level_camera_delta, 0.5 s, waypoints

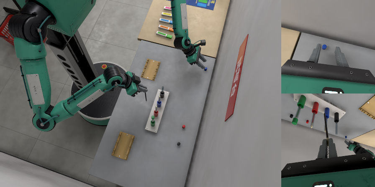R -28 1054 472, 63 78 5, -28 17 94, 5. L 319 1217 705, 67 70 -23, -27 -6 -96, 40. Base. Camera 2142, -4 92 39, 100 4 0

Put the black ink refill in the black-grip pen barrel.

R521479527518520504495 L509504504506505497500 B500500500
